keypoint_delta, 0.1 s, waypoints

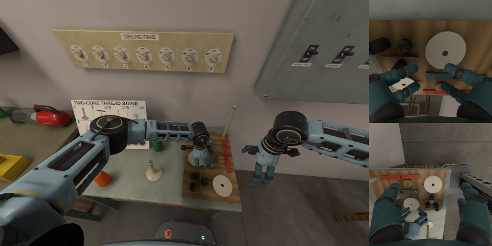R 261 456 198, 0 100 -1, -9 -1 -100, 112, tips 19 -66 131, 19 66 131, -19 66 131, -19 -66 131. L 86 606 298, 13 99 -3, 8 2 100, 42, tips 19 31 115, 19 -27 112, -19 -27 111, -19 27 111. Base. Camera 676, 0 73 68, 100 0 0

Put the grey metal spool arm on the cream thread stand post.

R500500501t500500500i500500500m500500500r500500500 L501488501500500495500500504t500496496i500500500m500501499r500499499 B500500500
